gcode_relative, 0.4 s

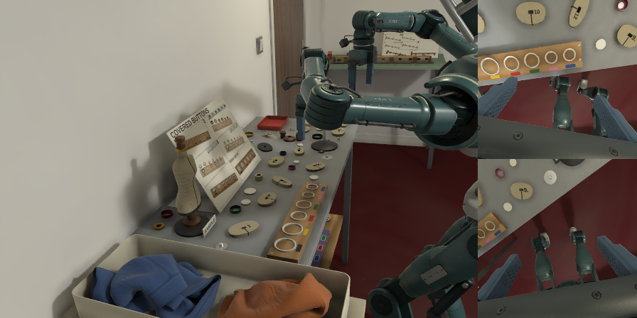R 414 -48 312, 1 0 -100, 0 -100 0, 110. L 410 251 240, 0 0 -100, 0 -100 0, 110. Base. Camera -229 1210 661, 65 -64 -40, -73 -68 -8

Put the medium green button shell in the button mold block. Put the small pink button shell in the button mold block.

M100 (base) 18.0 66.7 -3.5
